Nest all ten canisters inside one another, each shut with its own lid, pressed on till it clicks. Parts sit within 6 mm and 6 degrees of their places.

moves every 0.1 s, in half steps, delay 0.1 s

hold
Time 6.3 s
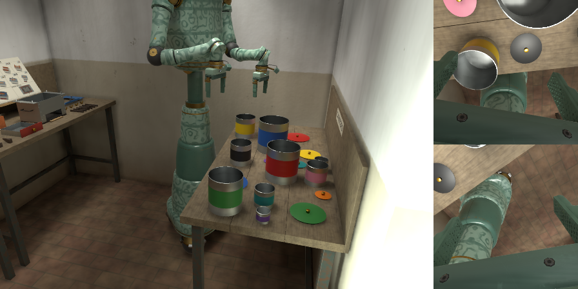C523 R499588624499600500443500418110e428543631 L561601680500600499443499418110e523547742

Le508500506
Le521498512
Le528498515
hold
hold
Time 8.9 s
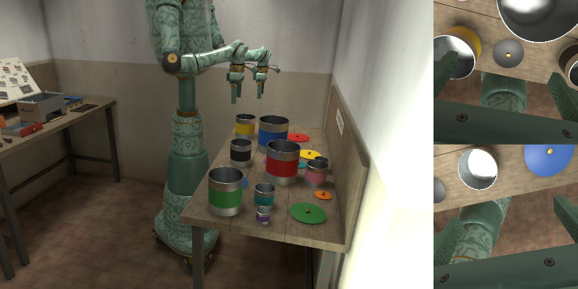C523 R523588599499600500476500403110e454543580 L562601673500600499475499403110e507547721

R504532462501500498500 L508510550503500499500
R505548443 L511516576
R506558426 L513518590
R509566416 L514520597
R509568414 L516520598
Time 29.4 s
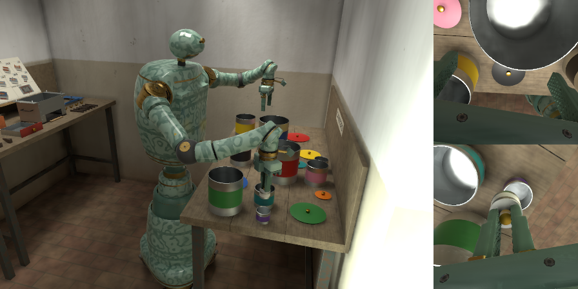C523 R546647496500600500544500410014e477610502 L570617667500600500459500409110e537590725

R496522480
hold
hold
hold
hold
R499514502499498502500
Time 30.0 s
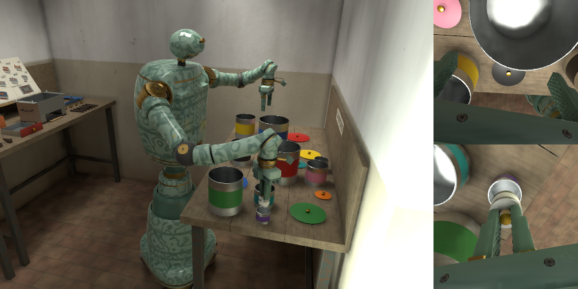C523 R546651492500600499544499410014e475612502 L570617667500600500459500409110e537590725

R501528503
R501532503
R499526502
R497524501
R500524500
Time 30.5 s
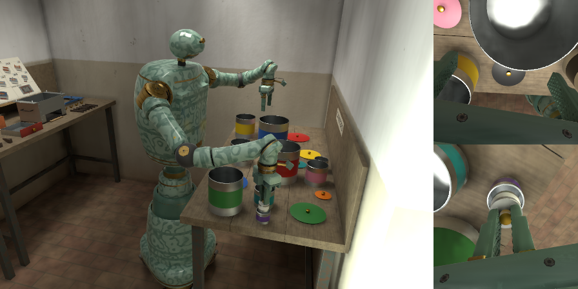C523 R546657493499600499545499411014e476614504 L570617667500600500459500409110e537590725

R500524500
R500524500
R500528500
R498532499
R497528501
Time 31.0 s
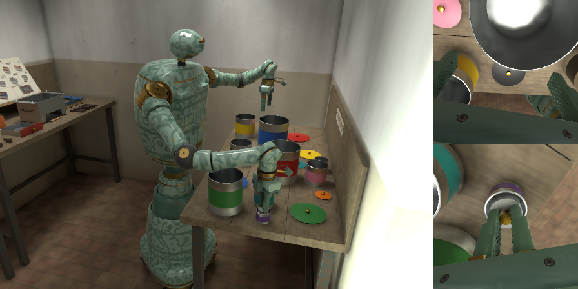C523 R546664493499600499545499411014e475617505 L570617667500600500459500409110e537590725

R499520502
R500510500
hold
hold
Le498492504
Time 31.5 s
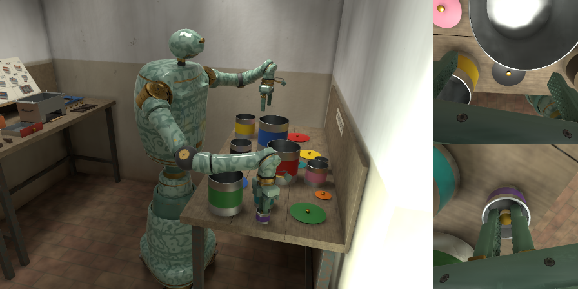C523 R546668493500600499545499411013e475618506 L570617667500600500459500409110e537590725

Le496480509
Le495468511
Le495464511
Le496466509
Le493470510
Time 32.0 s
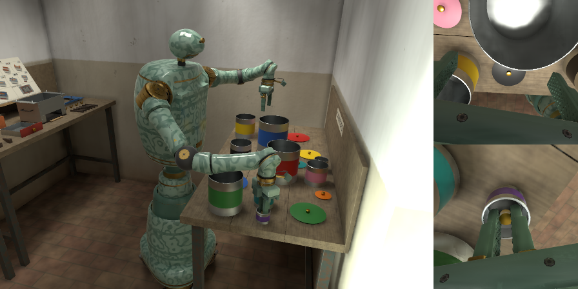C523 R546668493500600499545499411013e475618506 L570617667500600500459500409110e536584727

Le495472506
Le496474505
Le495476506
Le496478505
Le499480502
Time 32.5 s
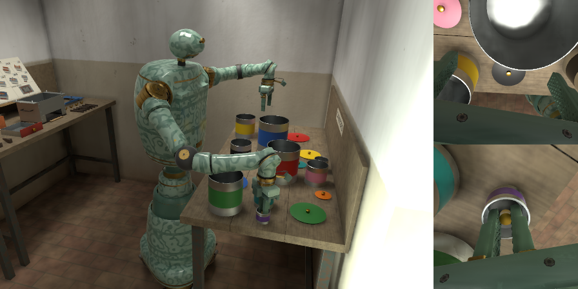C523 R546668493500600499545499410014e475618506 L570617667500600500459500409110e535577729

Le499480502
Le498478504
Le496480503
Re499498502 L498500499e496480503
Re500502500 Le497480501
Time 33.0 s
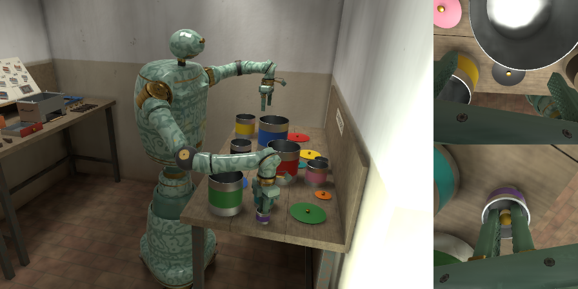C523 R546668493500600499545499411014e475618506 L570617667500600500459500409110e534572729

hold
hold
hold
R499498502 L499504478500508500460
L501510450500518500460
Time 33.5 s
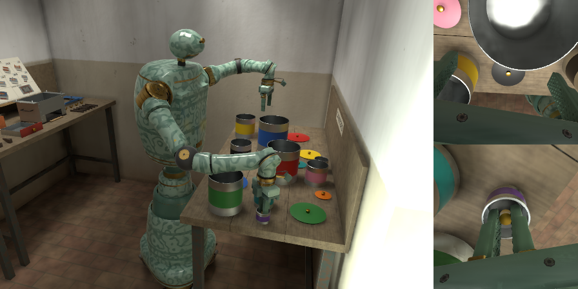C523 R546668493500600499545499411014e475618506 L570617667500600500458500409110e535569728

R501496498 L501516423500526500460
R501498498500500500510 L500520405499532502460
R500498500500500500506 L500522396498536499463
L501524394498536499500e558488419
R500498500 L500526396498534499500
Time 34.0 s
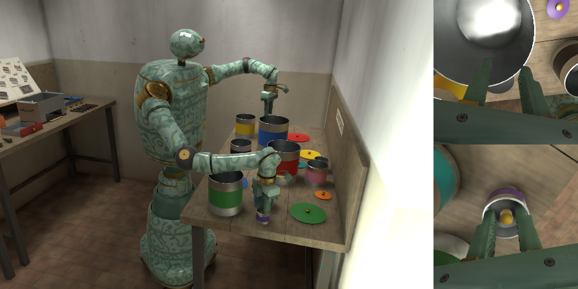C523 R546668493499600499545499410019e475618506 L570622647500600501438500422033e546566715

L500532401498532499500
L500552420498528499500
R499496502 L500574438498522499500
R499478502 L500590453498516499500
R496454500503500499513 L500596462498512499500
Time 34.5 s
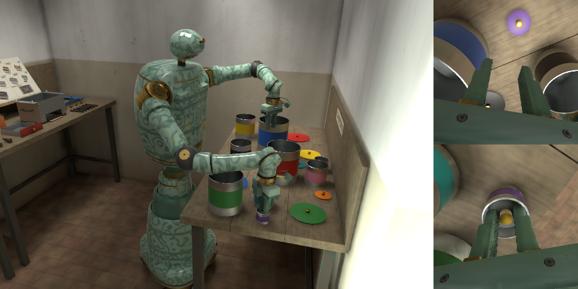C523 R546667493499600499545499411019e475618506 L570637622499600500418500442033e559572692

R482428500 L500600471498510499500
R468412503 L499598478498508499500
R454406503 L499582484500506500500
R446408503 L501558489501504498500
R439410502e450436441 L500530496
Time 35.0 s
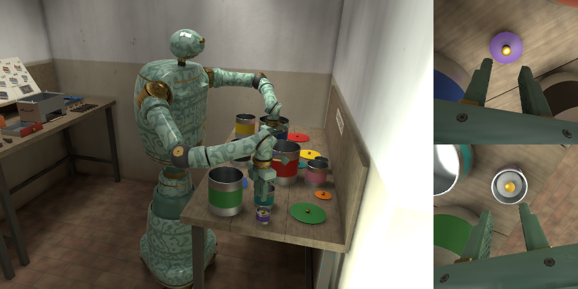C523 R540649493500600499545499410032e470612499 L570659616499600500414499448033e560584685

R434416504e442430444 L500510500
R420430505e430440452 L499500502498500499500
R409442506
R403452505
R402456507
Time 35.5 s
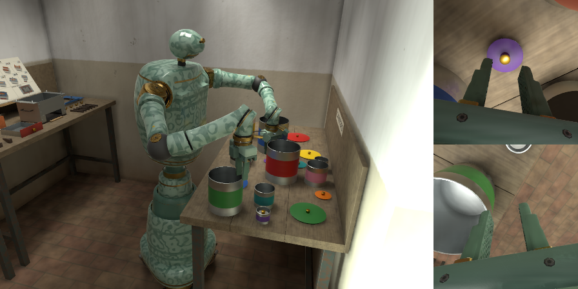C523 R519628494501600499545499410032e448595484 L570663615500600500414500449033e560586684

R402460507
R406462507
R423468504
R444476502
R468488503
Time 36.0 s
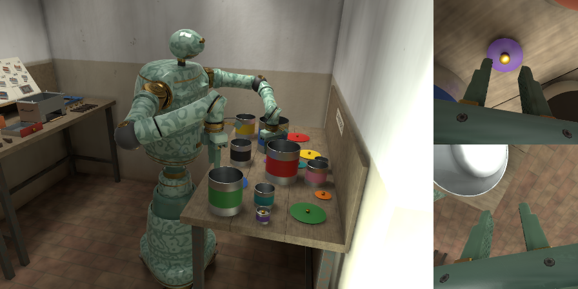C523 R498619495501600499544499410032e430586481 L570663615500600500414500449033e560586684

R488496501
hold
hold
L499516502
L499532502
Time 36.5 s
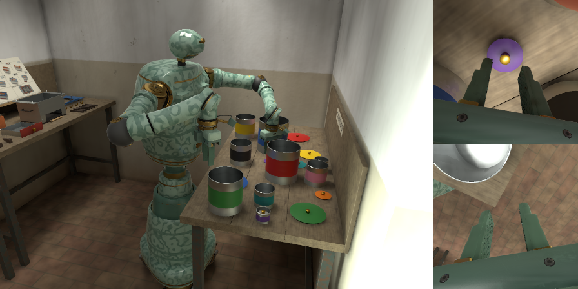C523 R494617495500600500544500410032e426583481 L570663615500600500414500449033e560586684

L499542502
L499540502
L497532501
L499520502
hold
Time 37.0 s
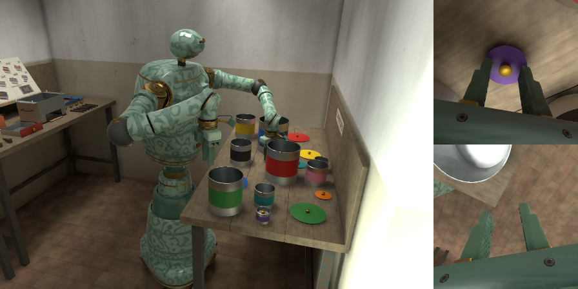C523 R494617495500600500544500410032e426583481 L570673616500600500414500449033e560592683

L500502500
hold
L500500500500500500467
hold
hold
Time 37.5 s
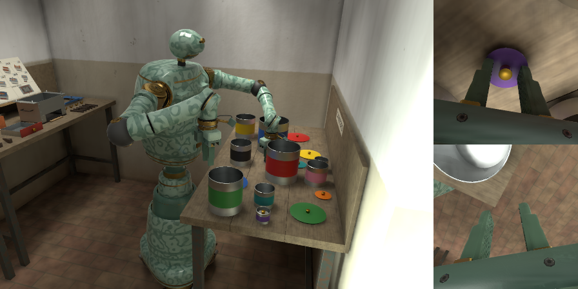C523 R494617495500600500544500410032e426583481 L570674616500600500414500449016e560592683

hold
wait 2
L499474502
L501446503
L506418505
L507402508
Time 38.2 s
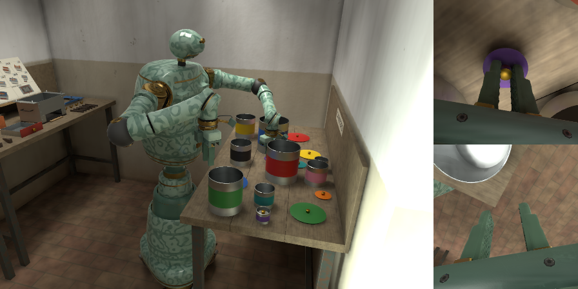C523 R494617495500600500544500410032e426583481 L570668616500600500414500449013e560589684

L508394511
L510392511
L510392511
L508396511
L507414510
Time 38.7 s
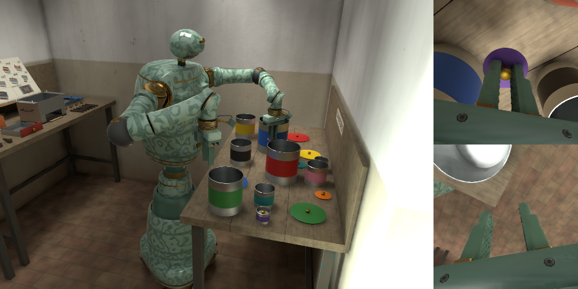C523 R494617495500600500544500410032e426583481 L573638619500600500414500449013e560572690

L506438507
L503468504
hold
hold
hold
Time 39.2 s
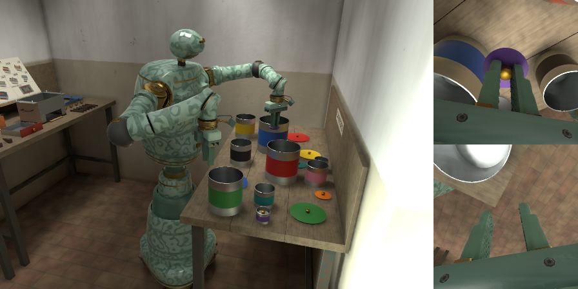C523 R494617495500600500544500410032e426583481 L574628620500600500414500449013e559567691

B500500498
L500498500 B501498491
B502495480
B502492468
B503490458
B503488449
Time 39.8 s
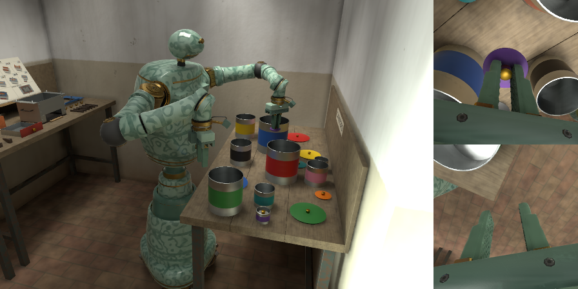C523 R487617491500600500539500408032e419583480 L574628611500600500411500454013e562567683

B504486441
B504484434
B505482428
B505481423
B505480420
